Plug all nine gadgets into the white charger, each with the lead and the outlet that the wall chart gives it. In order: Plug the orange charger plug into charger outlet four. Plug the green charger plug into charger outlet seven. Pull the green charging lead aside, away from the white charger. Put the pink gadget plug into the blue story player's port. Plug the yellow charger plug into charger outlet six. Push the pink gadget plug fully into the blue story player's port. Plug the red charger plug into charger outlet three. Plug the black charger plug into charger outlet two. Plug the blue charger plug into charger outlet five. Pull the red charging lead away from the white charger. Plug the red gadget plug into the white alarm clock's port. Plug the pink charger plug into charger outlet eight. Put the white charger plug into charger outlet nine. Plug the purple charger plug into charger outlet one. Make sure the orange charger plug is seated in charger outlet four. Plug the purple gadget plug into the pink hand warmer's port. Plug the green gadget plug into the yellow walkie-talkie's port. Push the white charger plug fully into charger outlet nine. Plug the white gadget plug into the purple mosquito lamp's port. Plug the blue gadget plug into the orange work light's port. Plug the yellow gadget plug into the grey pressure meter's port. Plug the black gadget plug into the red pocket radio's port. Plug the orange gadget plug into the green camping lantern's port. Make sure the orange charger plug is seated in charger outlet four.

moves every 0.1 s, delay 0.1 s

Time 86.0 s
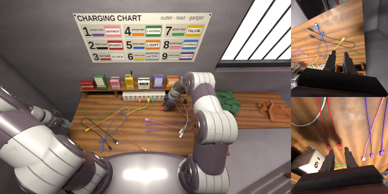C552 R536689375475597503486500401033e550581328 L398651321520595524413507548025e426547280 E500552

R500501498500499501500
R501499499
hold
hold
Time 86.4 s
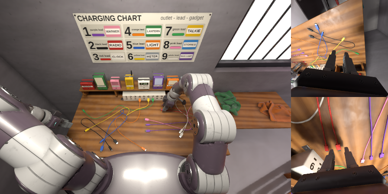C552 R535691374474597503488500401033e550582328 L398651321520595524413507548025e426547280 E500552

hold
R501504500501500500497
R502510500501499500496
R502514500
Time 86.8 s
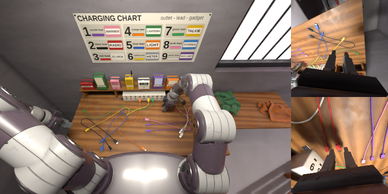C552 R535693375474597503488500401029e550584329 L398651321520595524413507548025e426547280 E500552

R502516501500499500500
R502513500
R501507499
R500502499
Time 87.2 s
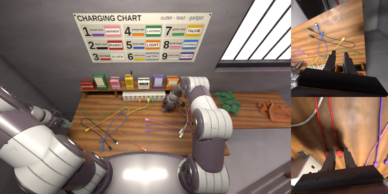C552 R536699375474597503489500401029e550588331 L398651321520595524413507548025e426547280 E500552

hold
hold
R501499500500500500471
hold
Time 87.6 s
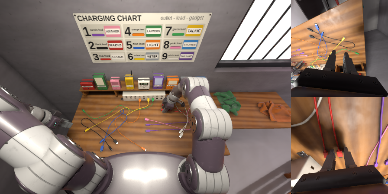C552 R536699375474597503489500401015e550588331 L398651321520595524413507548025e426547280 E500552

hold
hold
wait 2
R500495499
R500490499500501500500
